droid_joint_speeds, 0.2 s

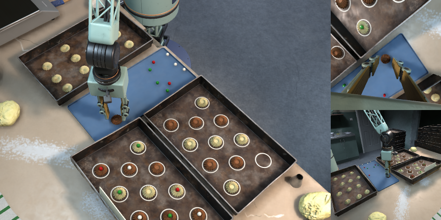R joints 83 49 100 0 31 -5, 133 -796 924, 0 0 -100, -98 -20 0, 52. Torso joints 222. Base. Camera 534 -1454 2111, -16 52 -84, 95 31 1

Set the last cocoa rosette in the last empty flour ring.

[0.00, 0.05, -0.01, 0.00, -0.05, 0.00, 0.70, 0.000, 0.000, 0.000, 0.00]
